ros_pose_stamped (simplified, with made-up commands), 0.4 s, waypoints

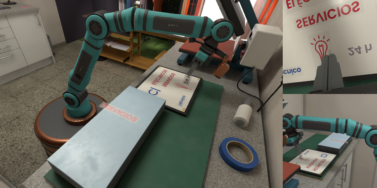R 801 -105 95, -35 -5 -94, 33 93 -18, 0. Camera 652 -794 474, -9 77 -63, 99 16 5
pose: {position: {x: 0.8008, y: -0.1047, z: 0.0948}, orientation: {x: -0.181, y: -0.967, z: 0.060, w: 0.168}}
gripper: {position: 0.0000}

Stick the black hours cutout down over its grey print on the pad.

pose: {position: {x: 0.8185, y: -0.0516, z: 0.0686}, orientation: {x: -0.181, y: -0.967, z: 0.060, w: 0.168}}
